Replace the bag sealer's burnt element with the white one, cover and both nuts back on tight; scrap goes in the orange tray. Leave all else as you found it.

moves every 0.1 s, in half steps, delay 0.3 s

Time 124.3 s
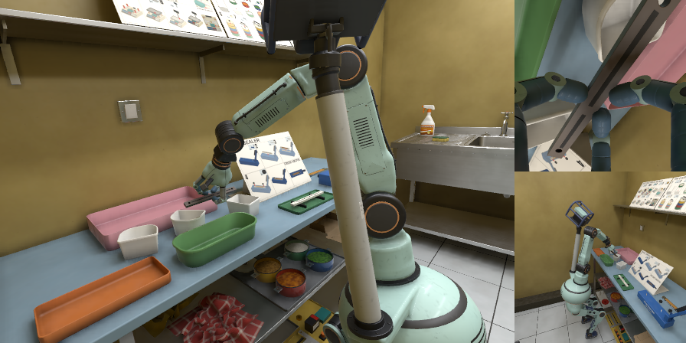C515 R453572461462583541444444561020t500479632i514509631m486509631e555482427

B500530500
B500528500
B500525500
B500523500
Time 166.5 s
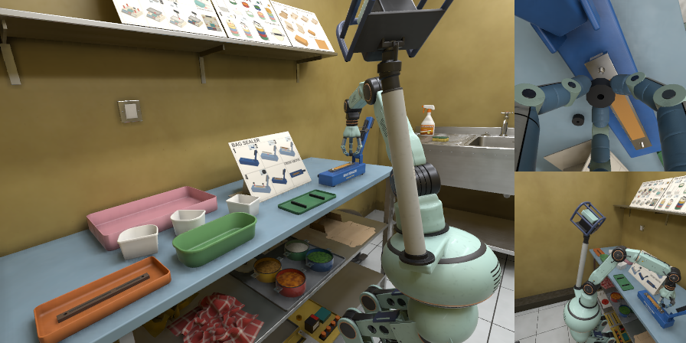C515 R622573601500600500472500404022t500482646i516510646m483510646e619495517

R500532500
R500530500
R500522498
R500516500
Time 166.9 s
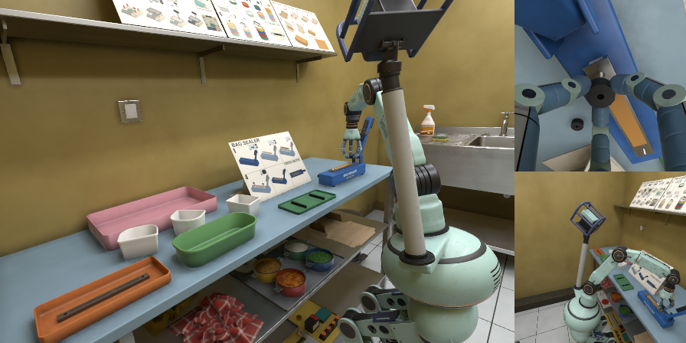C515 R622578602500600500472500404022t500482646i517509646m483510646e618495517

R500512500
R500508500
R500502500
Rm508494496
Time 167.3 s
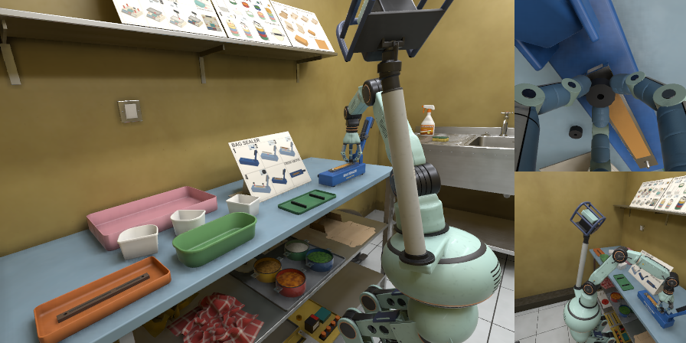C515 R622582601500600500472500404022t500482646i517509646m483510646e618496519

hold
R500502500500504500500
R500502500500532500500
R500502500500564500500
R500502500498586500500
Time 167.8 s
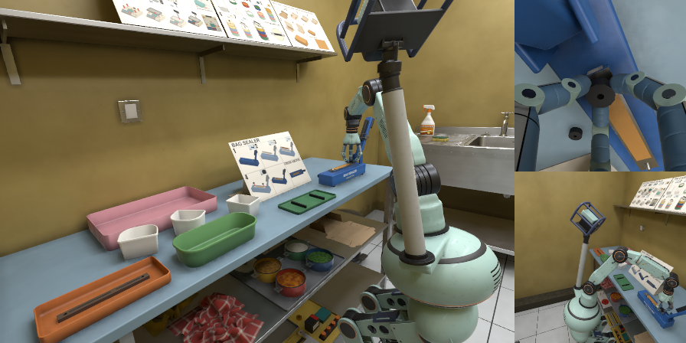C515 R622583601500600500471500404022t500482646i517509646m483510646e618496519

R500502500498598500500i490495495
R500502500500604500500
R500500500500606500500
R500500500500606500500
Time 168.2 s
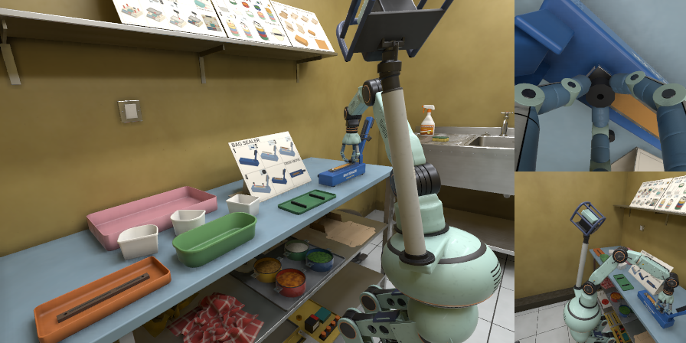C515 R622583601500600500429500430022t500481646i517509646m483510646e618496519

R500502500500604500500
R500500500500604500500
R500500500498606502500
R500502500498602502500t500508497m509493496
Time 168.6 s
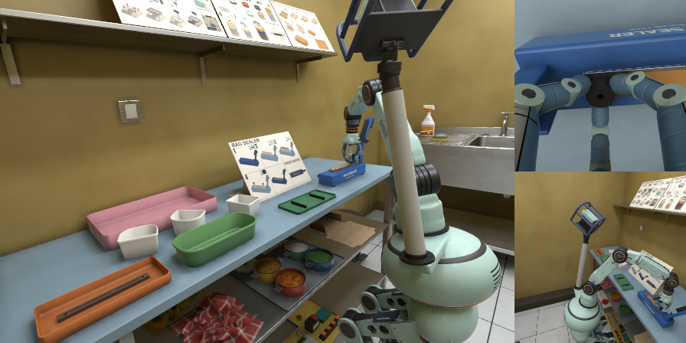C515 R622583601500600500400500501022t500481646i517509646m483510646e618496519

R500500500500602500500
R500500500500606500500
R500500500500604500500
R500500500500604500500
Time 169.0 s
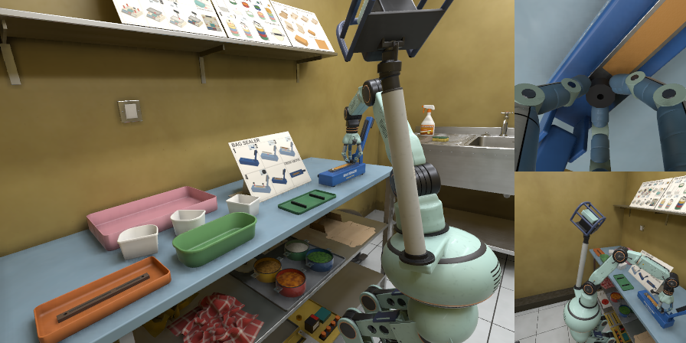C515 R622583601500600500430500571022t500481646i517509646m483510646e618496519

R500500500500604500500t500507497i491496496m508495496
R500500500500604502500
R500500500500604502500
R500500500498604500500i492496497m507495497
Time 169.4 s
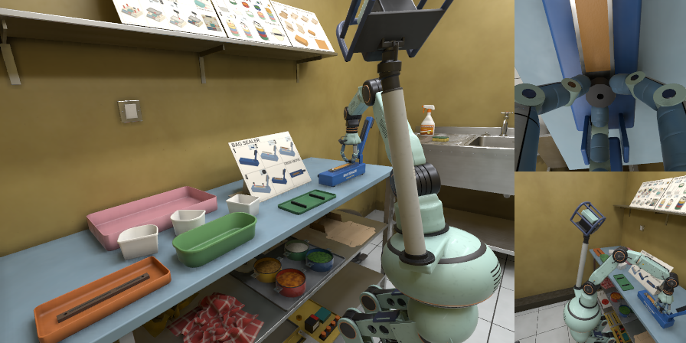C515 R622583601500600500501500600022t500481646i517509646m483509646e618496519

R500500500498604500500
R500500500500602500500
R500500500500604500500t500506498
R500500500500606500500
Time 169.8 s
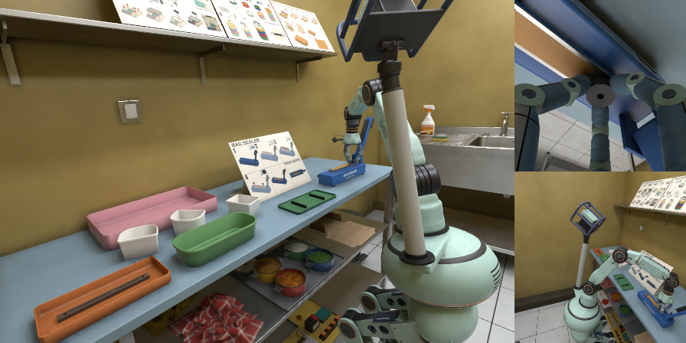C515 R622583601500600500572500570023t500481646i517509646m483510646e618496519

R500500500500604500500i492496497m506495497
R500500500500602500500i493497497
R500500500500602500500t500505498i494497497m505496497
R500500500500594500500m504496498
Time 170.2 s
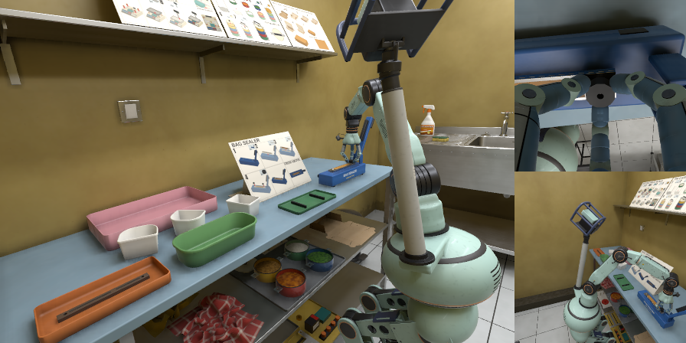C515 R622583601500600500600500499023t500481647i517509646m483510646e618496519

R500500500500578500500t500504498i495498498
R500500500500546500500
R500500500500516500500t500505498i494498498
Rt500506497i493497497m506496497
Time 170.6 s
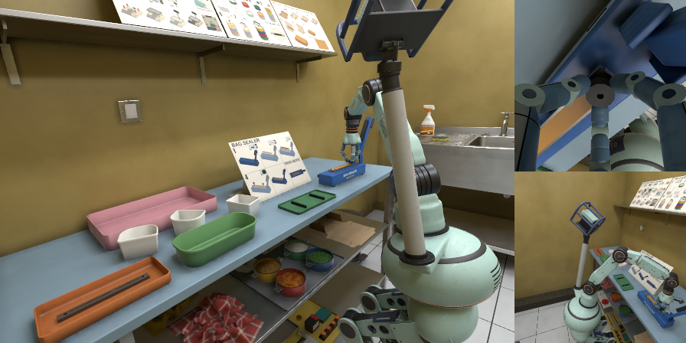C515 R622583601500600500575500433023t500481647i517509646m483510646e618496519

Ri492496497m507495497
Rt500505498i494497497m505496497
R500500500498498500500t500501499i498499499m502499499
R500500500500490500500t500499500i501501500m499501500
R500500500500464500500t500497500i503502500m497502500
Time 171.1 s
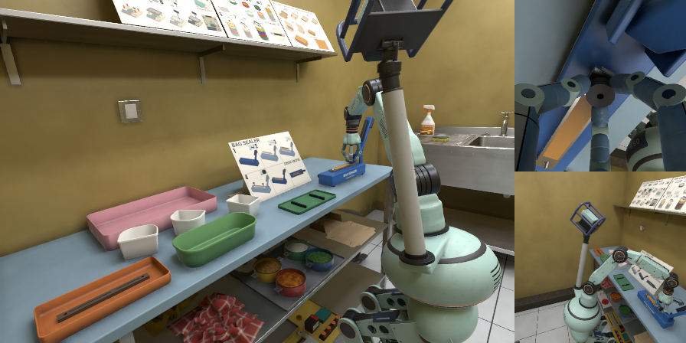C515 R622583601500600500565500424023t500481646i517509646m483510646e618496519

R500500500500436500500t500495500i504502500m496502500
R500500500500414500500
R500500500500400500500i503501500m498501500
R500500500500396500500t500499500
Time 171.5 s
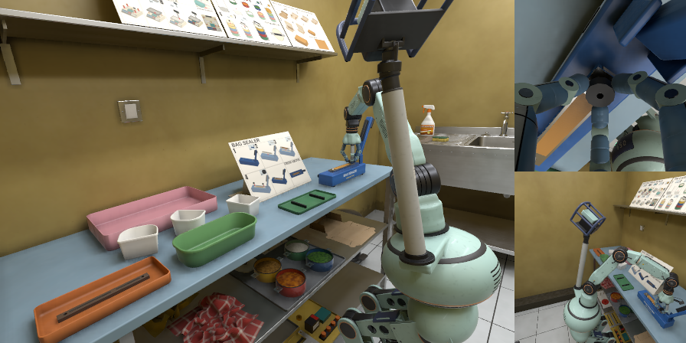C515 R622583601500600500578500437028t500479646i519511646m481511646e618496519

R500500500500396500500i501501500
R500500500502396500500t500499500
R500500502500398500500
R500500500500398500500
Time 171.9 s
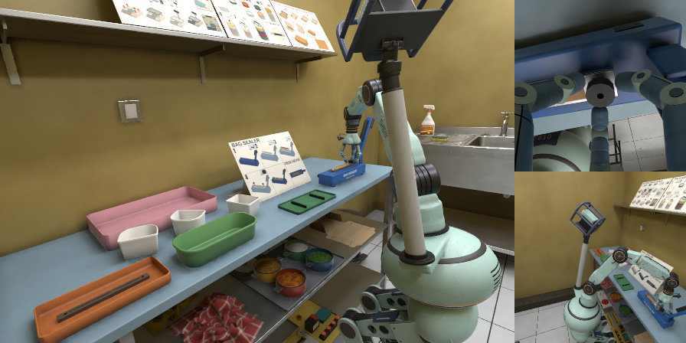C515 R622583601500600500600500506033t500475646i521512646m478512646e618496519

R500500500500396500500m500501500
R500500500500396500500
R500500500500396500500
R500500500500398500500
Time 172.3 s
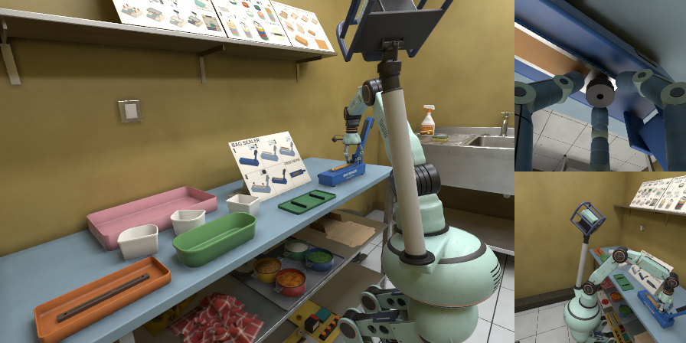C515 R622583601500600500567500574035t500474646i522513646m478512646e618496519

R500500500500396500500
R500500502500396500500m499501501
R500500500500398500500
R500500500500398500500
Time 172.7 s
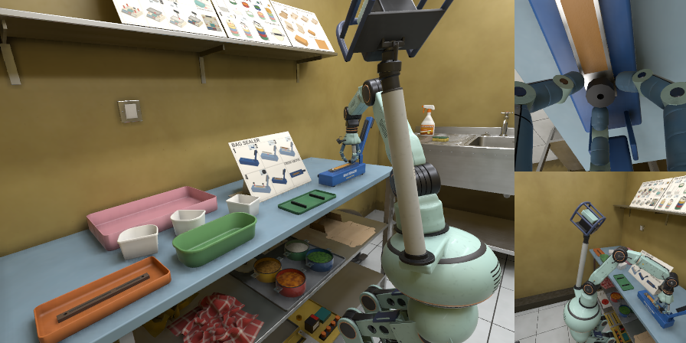C515 R622583601500600500495500600035t500474646i522513646m479512646e618496519

R500500502500396500500
R500500500500394500500
R500500500500396500500
R500500500500398500500
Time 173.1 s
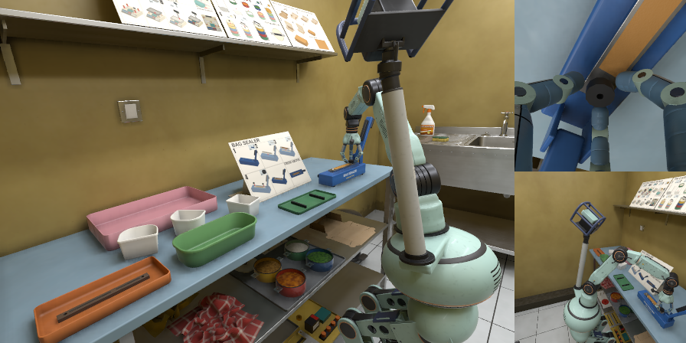C515 R622583601500600500426500567035t500474646i522513646m478513647e618496519

R500500500500396500500
R500500500500394500500
R500500500502396500500
R500500500502396500500
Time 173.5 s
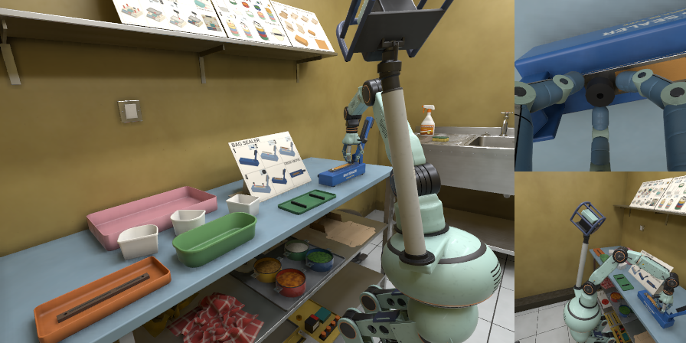C515 R622583601500600500400500496035t500474646i522513646m478513647e618496519

R500500500500400500500
R500500500500406500500
R500500500500420500500
R500500498500454500500
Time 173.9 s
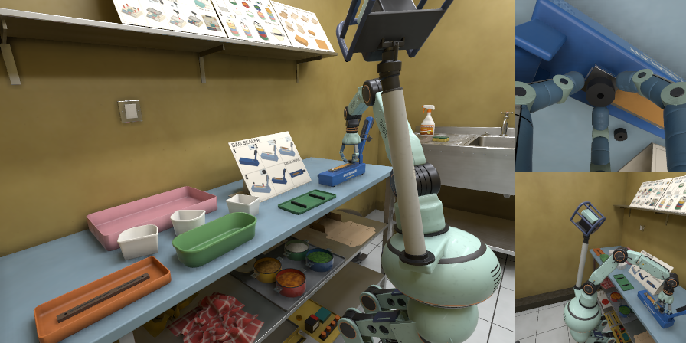C515 R622583601500600500431500427035t500474646i522513646m478513647e618496519

R500500500
hold
R500500500
Rt500504501i496498501m505497500
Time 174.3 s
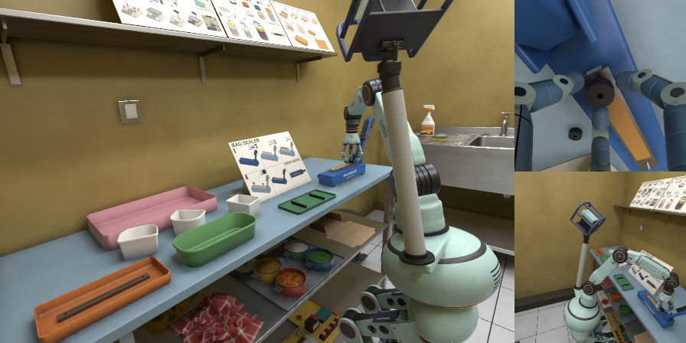C515 R622583601500600499472499404035t500474646i522513646m478513647e618496519

hold
R500500500500502500500t500505500i496498500m505497500
R500500500500506500500t500503499i496497498m504497498
R500500500500514500500t500508496i490494495m510494495
R500500500500540500500t500508497
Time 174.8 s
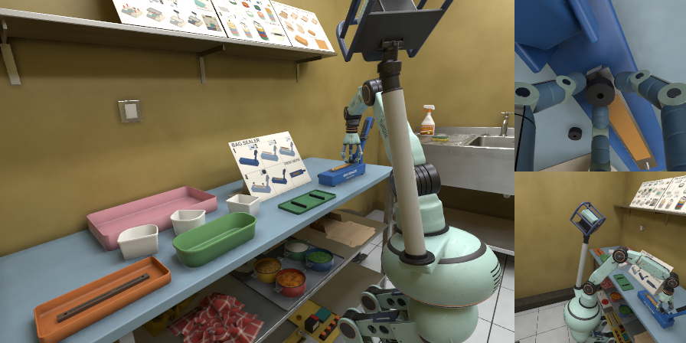C515 R622583601500600500472500404029t500477647i520511647m481511647e618496519

R500500500500570500500i491495496
R500498500500592500500t500508497i489495495m509494495
R500498500500604500500t500509497i488494495m511493495
R500500500500610500500t500510496i487494494m512492494
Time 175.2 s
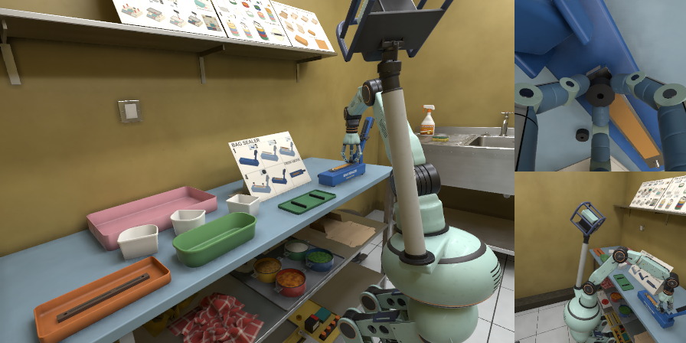C515 R622583601500600500458500409023t500480646i517509646m484510646e618496519

R500498500500610500500
R500498500498610500500t500509496i488494494m511493494
R500500500498610500500t500508496i489495495m510494495
R500500500500612500500t500508497i490496496m509494496
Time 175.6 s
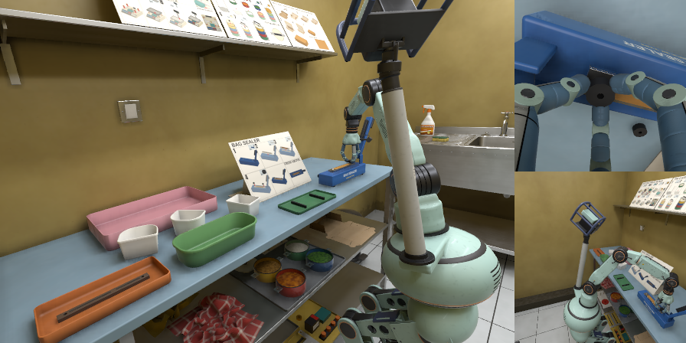C515 R622583601500600500407500463022t500481646i517509646m484509646e618496519

R500498500500610500500t500507497m508494496
R500498500500610500500
R500500500500612500500i491496496
R498500500500612500500t500507497m508495496
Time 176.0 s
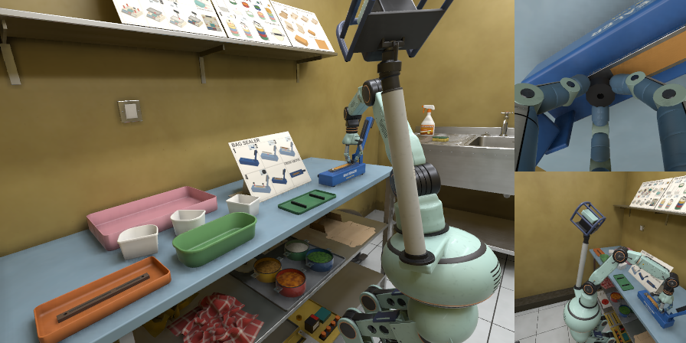C515 R622583601500600500410500544022t500480646i517509646m484509646e618496519

R500500500500612502500
R500500500500610502500i492496496
R500500500498612500500
R500500500498612500500
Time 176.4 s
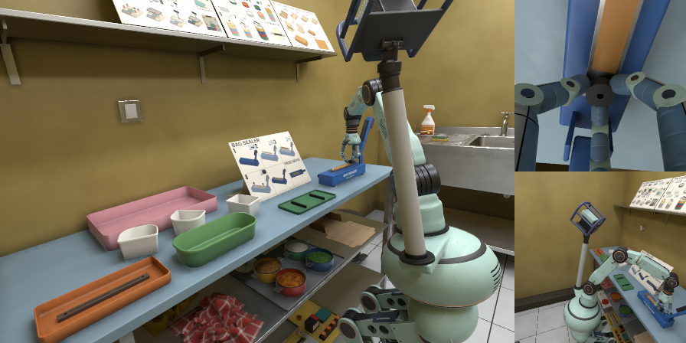C515 R622583601500600500472500596022t500480646i516509646m484509646e618496519

R498500500500612500500
R500500500500610500500
R500500500500608500500
R500500500500610500500
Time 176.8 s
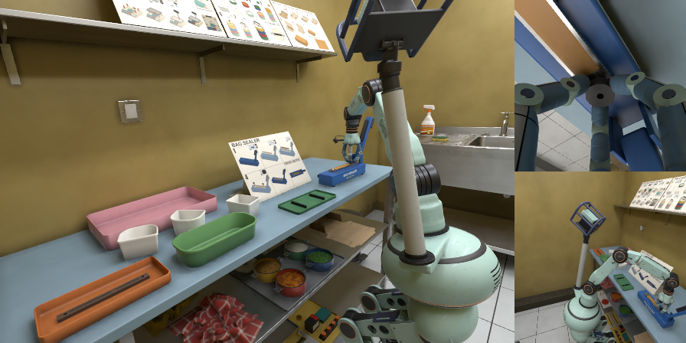C515 R622583601500600499553500585022t500480646i516509646m484509646e618496519

R500498500500610500500
R500498500500612500500
R500500500500608500500
R500500500500598500500
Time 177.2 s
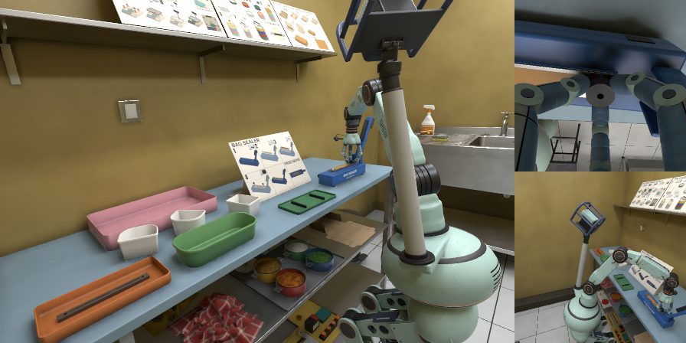C515 R622583601500600500598500519022t500480646i517509646m484509646e618496519

R500500500500582500500i491496496
R500498500500548500500
hold
Rt500505498i494498497m506496497
